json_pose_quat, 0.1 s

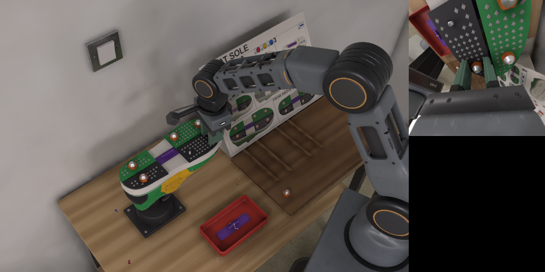R 524 -16 225, 0 0 -100, 87 -49 0, 27. Camera 141 633 1118, 34 -54 -77, -85 -52 -1
{"arm": {"position": [0.524, -0.016, 0.225], "rotation": [0.001, 0.864, 0.504, 0.000], "gripper": 0.027}}

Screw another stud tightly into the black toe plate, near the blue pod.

{"arm": {"position": [0.524, -0.016, 0.226], "rotation": [0.001, 0.715, 0.699, 0.001]}}
